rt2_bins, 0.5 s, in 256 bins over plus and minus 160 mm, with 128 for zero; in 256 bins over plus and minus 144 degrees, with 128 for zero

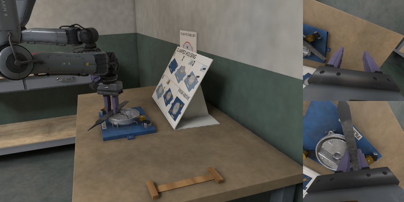R 286 -37 56, 0 0 -100, -86 51 0, 24. L 214 187 141, 0 0 -100, -22 98 0, 60. Base. Camera 301 -1014 431, 15 93 -34, 98 -17 -5

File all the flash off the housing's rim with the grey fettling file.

0 128 128 134 128 128 128 252 128 128 128 128 128 128 92 128 128 128
